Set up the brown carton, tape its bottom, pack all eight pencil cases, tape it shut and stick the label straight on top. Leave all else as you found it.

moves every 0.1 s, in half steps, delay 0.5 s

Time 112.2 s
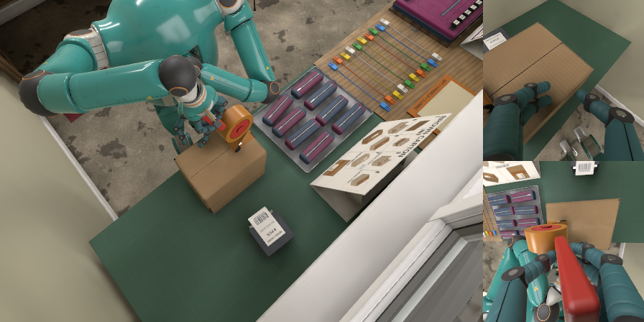C568 R475669345516597516426523437016t500483644i512517647m488517647e393627338 L454720356493576435401502513038t500529645i512472646m488474645e518720405

R446500453t500518492i500485494m500485494
R446500453
R448500453e460506502
R446502453e460506504 Lm500491503
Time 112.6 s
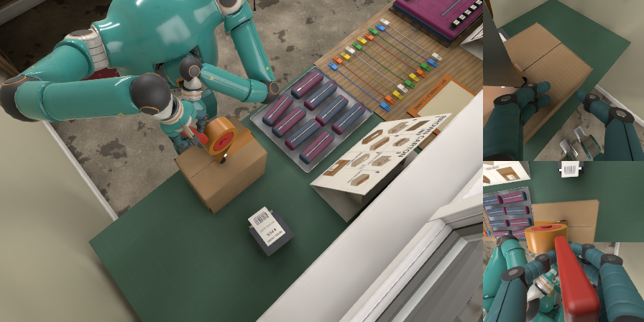C568 R464669335516597516426522437016t500483644i512517647m488517647e383629336 L454720356493576435401502513039t500529645i512472646m488473646e518720405

R447500451500500500500e464506503
R449502451503500495500
R450504454509500488500
R448508453515500483500
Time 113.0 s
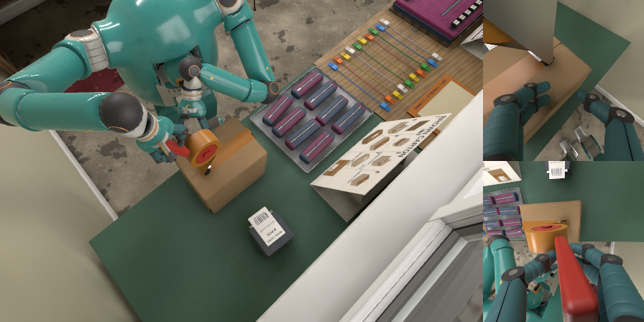C568 R452669326516597516426523437016t500483644i512517647m488517647e373631335 L454720356493576435401502513039t500529645i512472646m488472647e518720405

R448514453517500482500t500520490i500488495m500488496
R451522450517500482500
R453530450518498480500
R460540456520498480500t500521490i500487496m500487496
